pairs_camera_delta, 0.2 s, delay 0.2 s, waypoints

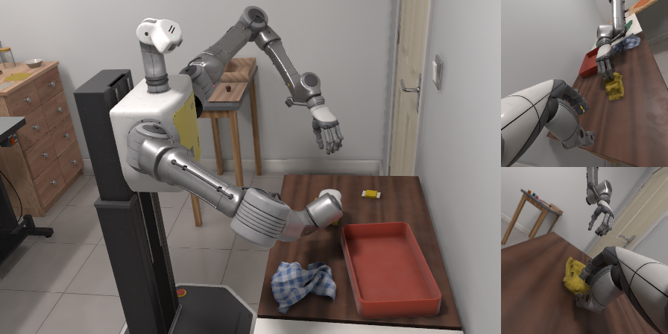R 242 153 1527, 17 61 78, 20 -79 58, 26, tips 15 30 134, 25 71 136, 6 72 135, -11 72 131. L 264 -68 1705, 14 92 36, -43 -27 86, 44, tips 14 -21 134, 25 -80 135, 7 -81 135, -11 -81 131. Base. Camera 1681, -8 -88 -47

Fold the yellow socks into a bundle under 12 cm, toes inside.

R: position x=+2 y=+1 z=+5 rotation rx=+0.1 ry=+0.0 rz=+0.0 grip=-14 thumb thumb_x=+1 thumb_y=+6 thumb_z=+1 index index_x=+0 index_y=-10 index_z=+0 middle middle_x=+0 middle_y=-8 middle_z=+0 ring ring_x=+0 ring_y=-8 ring_z=+0 | L: position x=+0 y=+1 z=+0 rotation rx=+0.3 ry=+0.3 rz=+0.1 grip=-1 thumb thumb_x=+0 thumb_y=-1 thumb_z=+0 index index_x=+0 index_y=+0 index_z=+0 middle middle_x=+0 middle_y=+1 middle_z=+0 ring ring_x=+0 ring_y=+0 ring_z=+0 | base forward=+0 left=+0 turn_left=+0.0
